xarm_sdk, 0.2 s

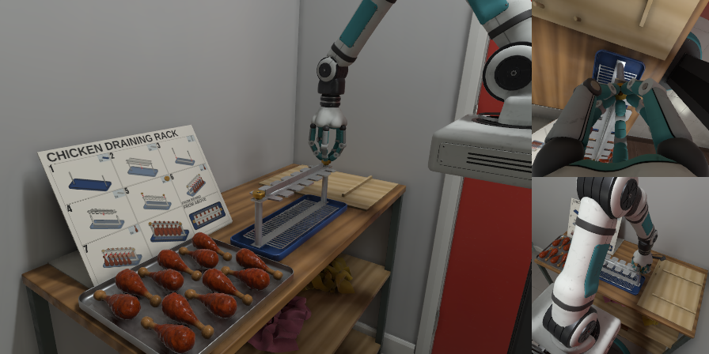R 513 -40 950, 0 0 -100, -82 58 0, 17, tips 0 -15 146, 15 -5 145, 11 13 147, -10 14 145, -16 -5 146. Base. Camera -10 964 1234, 57 -76 -30, -80 -60 2
arm.set_servo_cartesian([513.4, -39.9, 950.2, 179.7, 0.0, -125.1])
arm.set_gripper_position(91)
arm.move_thumb(0.0, -15.0, 145.5)
arm.move_index(15.1, -5.4, 145.5)
arm.move_middle(11.3, 13.1, 146.6)
arm.move_ring(-10.0, 13.9, 145.3)
arm.move_little(-15.9, -4.6, 146.2)
base.move(0.0, 0.0, 0.0)

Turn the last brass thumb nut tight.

arm.set_servo_cartesian([514.0, -39.2, 946.6, 179.8, 0.0, -151.1])
arm.set_gripper_position(5)
arm.move_thumb(0.0, -9.0, 142.5)
arm.move_index(8.1, -2.4, 141.5)
arm.move_middle(3.3, 4.1, 140.6)
arm.move_ring(-6.0, 7.8, 141.3)
arm.move_little(-6.9, -2.6, 141.2)
